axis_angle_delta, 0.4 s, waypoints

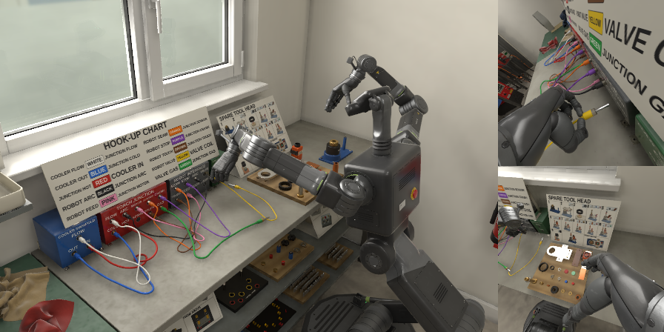R 396 -282 331, -27 55 -79, 94 -3 -34, 96, tips 15 -12 123, 21 106 124, 4 106 125, -13 107 122, -28 104 102. L 634 232 77, 13 1 -99, 9 -100 0, 0, tips 17 -38 106, 20 -55 108, 6 -45 63, -10 -43 56, -22 -42 50. Base. Camera -438 1335 974, 56 -68 -47, -76 -65 2

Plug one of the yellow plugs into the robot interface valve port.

right position: 0.0 0.0 0.0; thumb: 0.0 0.0 0.0
left position: 1.7 0.0 0.0; rotation: 0.06 -0.75 -0.65 2.9; thumb: 0.2 -1.2 -0.7; index: 0.1 1.2 -0.8; middle: 0.0 0.0 0.0; ring: 0.0 0.1 0.0; little: 0.0 0.0 0.0
base: 0.0 0.0 0.0
